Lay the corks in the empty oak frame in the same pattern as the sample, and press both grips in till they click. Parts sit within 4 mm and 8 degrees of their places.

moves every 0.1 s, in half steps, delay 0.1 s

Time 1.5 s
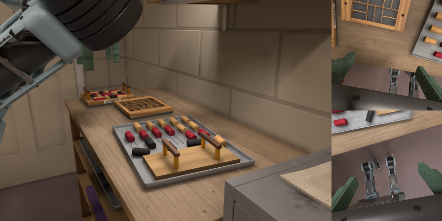C517 R454522410500600499540500408110e479491342 L448532521500600500540500408110e379502545

hold
L505504494500496500500
L513512486500490500500
L518518480500482500500
L519520478500472500500
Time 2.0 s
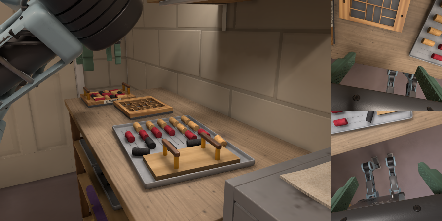C517 R454522410500600499540500408110e479491342 L450534518500600500547501412110e381502544

L519520478500466500500
L521520477500464500500
L522520475500464500500
L521520477500462500500e518492488
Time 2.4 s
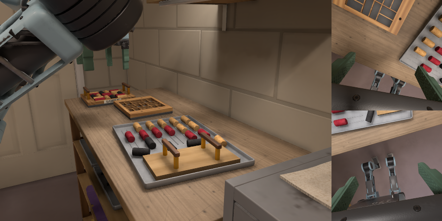C517 R454522410500600499540500408110e479491342 L455538513499600501569501427110e386502542

L521520477500462500500
L520520476498464499500
L520520476498464499500
L521520477500464500500
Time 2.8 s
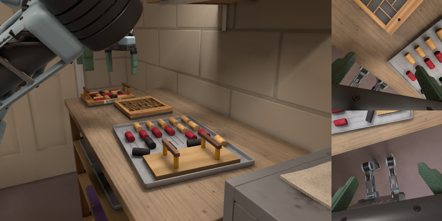C517 R454522410500600499540500408110e478491342 L459543508500600500586500449110e390501540

L521520477500464500500
L522520475500462500500
L520520476500462500500e520492485
L520520476500464500500
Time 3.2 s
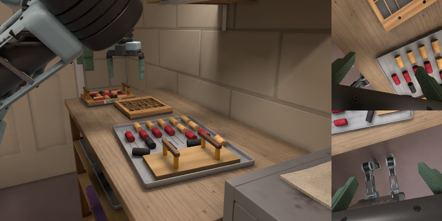C517 R454522410500600499540500408110e478491342 L464547503499600500597501475110e395500537

L520520476500464500500
L521520477500464500500
L521520477500462500500
L521520477499462497500
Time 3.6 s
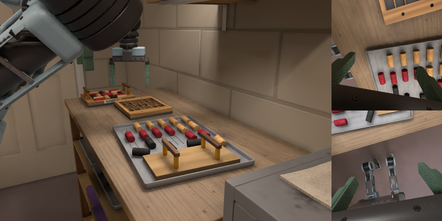C517 R454522410500600499540500408110e478491342 L468551498499600500600501503110e401500533

L520520476499464497500
L520520476500464500500
L521520477500464500500e523492478
L522520475500464500500e523494478
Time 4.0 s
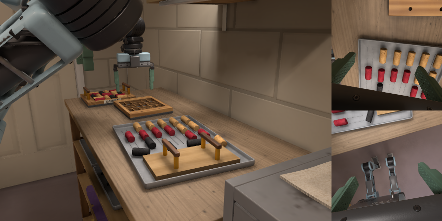C517 R454522410500600499540500408110e478491342 L472555493500600500596500527110e404500531

L519518478500466500500
L517518481500470500500
L516514483500478500500
L514514482500486500500
